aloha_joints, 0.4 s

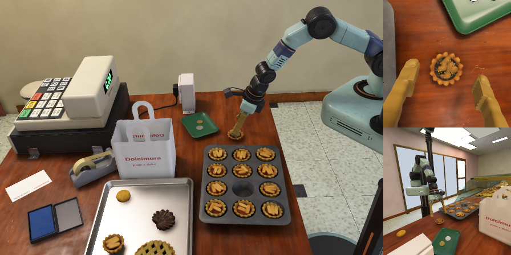R joints -47 52 94 -19 14 31, 350 285 63, 30 20 -93, 56 -83 0, 74. Torso joints 870. Camera -350 971 795, 65 -45 -60, -61 -79 -6
[-0.822, 0.912, 1.637, -0.334, 0.250, 0.539, 0.74, 0.870]

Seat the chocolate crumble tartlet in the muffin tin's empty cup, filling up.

[-0.813, 1.055, 1.516, -0.358, 0.225, 0.555, 0.72, 0.870]
